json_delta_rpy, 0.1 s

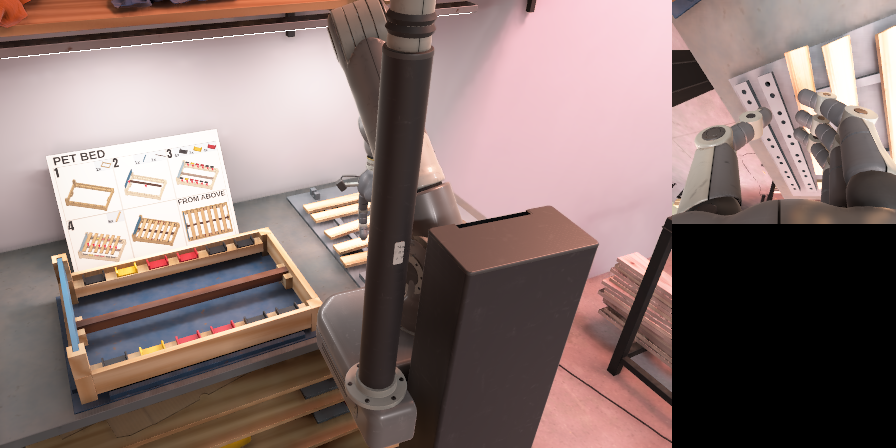R 498 -109 106, -16 3 -99, 94 -29 -16, 31, tips 0 -29 176, 30 26 178, 0 26 178, -30 26 178. Base. Camera -590 444 919, 78 -32 -54, -36 -93 3

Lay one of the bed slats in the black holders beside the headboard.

{"arm": {"position": {"x": 5.6, "y": -9.9, "z": -1.6}, "rotation": {"roll": -0.1, "pitch": 0.4, "yaw": 2.6}, "grip": 0.20}}
